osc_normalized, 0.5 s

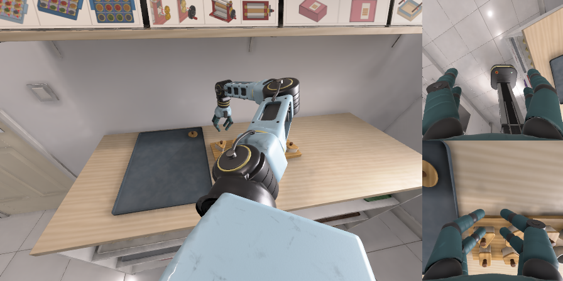R 239 -704 102, 0 0 -100, -84 -55 0, 25, tips 18 -20 131, 19 21 131, -19 21 131, -19 -20 131. L 545 190 312, 0 0 -100, 0 -100 0, 112, tips 19 66 131, 19 -66 131, -19 -66 131, -19 66 131. Base. Head -70 42. Camera 81 -81 578, 25 -70 -67, -94 -34 0

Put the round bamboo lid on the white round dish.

[0.722, 0.136, -0.055, -0.004, -0.001, -0.056, 0.56, 0.000, 0.000, 0.000, 0.000, 0.000, 0.000, 0.000, 0.000, 0.000, 0.000, 0.000, 0.000, 0.000, 0.000, 0.000, 0.000, 0.000, 0.000, -1.00, 0.000, 0.000, 0.000, 0.000, 0.000, 0.000, 0.000, 0.000, 0.000, 0.000, 0.000, 0.000, 0.000, 0.000, 0.000, 0.000, 0.000]
